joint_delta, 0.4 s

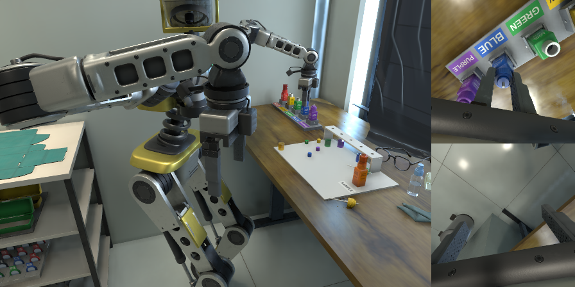R joints 33 101 -15 128 -71 99 -145, 282 -370 287, 0 0 -100, 0 100 0, 110. L joints 52 98 -75 83 98 -68 -27, 289 612 92, 0 0 -100, 20 98 0, 24. Torso joints 385. Base. Camera 451 -810 569, -36 82 -44, 92 38 -3

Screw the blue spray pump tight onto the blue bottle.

L499500500500500501452496 B500500500
